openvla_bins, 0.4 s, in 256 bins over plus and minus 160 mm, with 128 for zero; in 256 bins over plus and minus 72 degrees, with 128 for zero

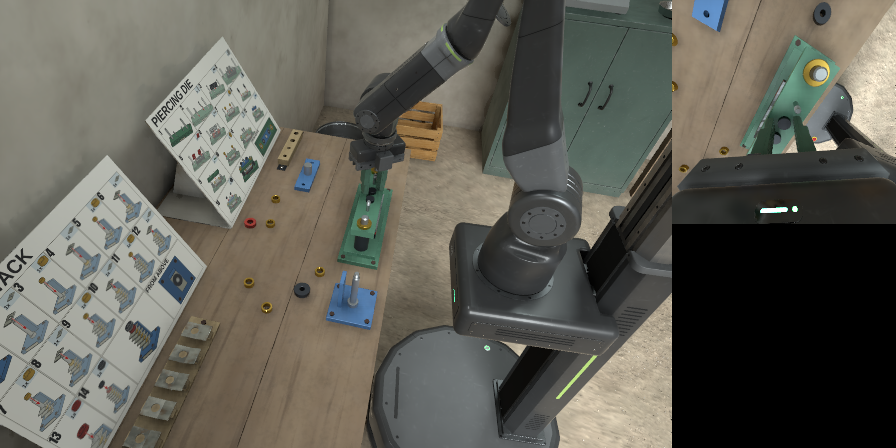R 83 -86 1047, -5 71 70, 93 -23 30, 26. Base. Camera 775, 6 -71 -70

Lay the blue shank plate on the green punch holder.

106 93 128 127 136 136 117 128 128 128
